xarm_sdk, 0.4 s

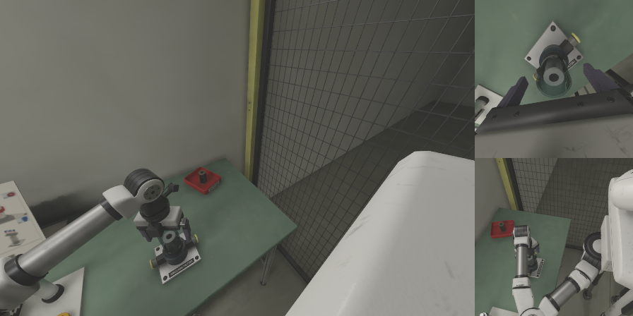R 576 -47 905, 0 0 -100, -61 -79 0, 110. Base. Camera 239 -54 1393, 64 -50 -58, -62 -79 0
arm.set_servo_cartesian([576.5, -47.3, 905.3, 180.0, 0.3, -37.4])
arm.set_gripper_position(848)
base.move(0.0, 0.0, 0.0)

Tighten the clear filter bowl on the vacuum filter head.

arm.set_servo_cartesian([572.4, -47.3, 985.8, 180.0, 0.3, -37.8])
arm.set_gripper_position(849)
base.move(0.0, 0.1, 0.0)
